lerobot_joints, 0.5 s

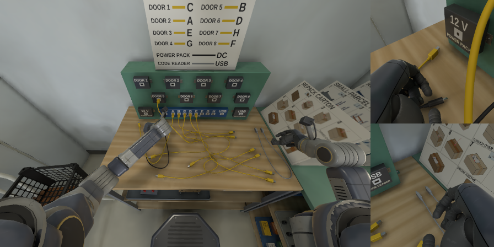R joints 105 52 -81 114 50 -64 65, 449 -409 173, 43 44 -79, 63 -77 -9, 14, tips 17 26 107, 17 68 108, 7 43 74, -10 40 66, -21 39 60. L joints 24 42 -66 78 -7 -91 123, 600 189 44, 44 -11 -89, -24 -97 0, 10, tips 17 -29 106, 17 -65 108, 6 -44 74, -10 -40 66, -22 -39 60. Torso joints 607. Base. Head 0 48. Camera 112 -1 646, 67 0 -74, 1 -100 0
{"right_j1.pos": 104.9, "right_j2.pos": 52.3, "right_j3.pos": -81.3, "right_j4.pos": 113.8, "right_j5.pos": 49.6, "right_j6.pos": -64.4, "right_j7.pos": 65.3, "right_grip.pos": 15, "right_thumb_x.pos": 17.3, "right_thumb_y.pos": 26.2, "right_thumb_z.pos": 106.9, "right_index_x.pos": 17.2, "right_index_y.pos": 67.8, "right_index_z.pos": 108.1, "right_middle_x.pos": 6.6, "right_middle_y.pos": 43.5, "right_middle_z.pos": 73.9, "right_ring_x.pos": -9.7, "right_ring_y.pos": 40.1, "right_ring_z.pos": 65.9, "right_little_x.pos": -21.2, "right_little_y.pos": 39.0, "right_little_z.pos": 60.1, "left_j1.pos": 24.1, "left_j2.pos": 41.5, "left_j3.pos": -66.5, "left_j4.pos": 77.7, "left_j5.pos": -6.8, "left_j6.pos": -90.9, "left_j7.pos": 122.9, "left_grip.pos": 11, "left_thumb_x.pos": 17.3, "left_thumb_y.pos": -29.1, "left_thumb_z.pos": 106.2, "left_index_x.pos": 17.4, "left_index_y.pos": -65.1, "left_index_z.pos": 108.0, "left_middle_x.pos": 6.4, "left_middle_y.pos": -43.7, "left_middle_z.pos": 74.5, "left_ring_x.pos": -9.9, "left_ring_y.pos": -40.3, "left_ring_z.pos": 65.8, "left_little_x.pos": -21.8, "left_little_y.pos": -38.9, "left_little_z.pos": 59.6, "t1.pos": 606.6, "forward.pos": 0.0, "left.pos": 0.0, "turn_left.pos": 0.0, "pan.pos": 0.4, "tilt.pos": 47.8}

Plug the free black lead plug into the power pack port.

{"right_j1.pos": 104.9, "right_j2.pos": 52.3, "right_j3.pos": -81.3, "right_j4.pos": 113.8, "right_j5.pos": 49.7, "right_j6.pos": -64.4, "right_j7.pos": 65.2, "right_grip.pos": 15, "right_thumb_x.pos": 17.3, "right_thumb_y.pos": 26.3, "right_thumb_z.pos": 106.9, "right_index_x.pos": 17.2, "right_index_y.pos": 67.9, "right_index_z.pos": 108.2, "right_middle_x.pos": 6.6, "right_middle_y.pos": 43.2, "right_middle_z.pos": 73.5, "right_ring_x.pos": -9.8, "right_ring_y.pos": 39.5, "right_ring_z.pos": 66.2, "right_little_x.pos": -21.1, "right_little_y.pos": 39.1, "right_little_z.pos": 60.4, "left_j1.pos": 26.8, "left_j2.pos": 39.2, "left_j3.pos": -67.4, "left_j4.pos": 74.2, "left_j5.pos": -8.4, "left_j6.pos": -84.3, "left_j7.pos": 122.2, "left_grip.pos": 11, "left_thumb_x.pos": 17.3, "left_thumb_y.pos": -28.9, "left_thumb_z.pos": 106.3, "left_index_x.pos": 16.9, "left_index_y.pos": -65.1, "left_index_z.pos": 107.4, "left_middle_x.pos": 6.4, "left_middle_y.pos": -43.7, "left_middle_z.pos": 74.6, "left_ring_x.pos": -9.9, "left_ring_y.pos": -40.3, "left_ring_z.pos": 65.8, "left_little_x.pos": -21.6, "left_little_y.pos": -38.9, "left_little_z.pos": 59.6, "t1.pos": 606.6, "forward.pos": 0.2, "left.pos": 0.0, "turn_left.pos": 0.0, "pan.pos": 0.4, "tilt.pos": 47.8}
